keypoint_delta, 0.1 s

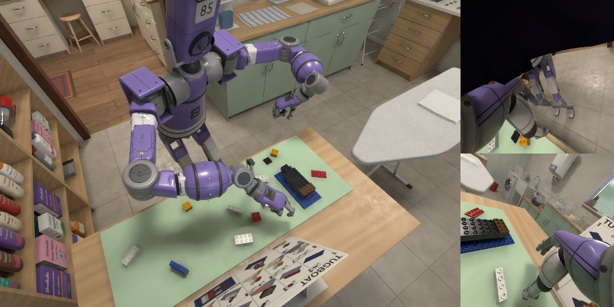R 142 777 352, 15 99 -3, 91 -15 -38, 83, tips 15 0 125, 23 100 126, 6 97 125, -10 40 65. L 219 729 787, 0 100 0, 99 0 -12, 29, tips 16 -16 124, 15 -77 126, 7 -43 74, -10 -40 66. Base. Camera 1729, -3 79 62, 100 3 0

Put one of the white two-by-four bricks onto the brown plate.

R469506470478497493499507523t499496499i500499499m500502500r501500501 L500500500496500501505500500t500501500i500501500m500500500r500500500
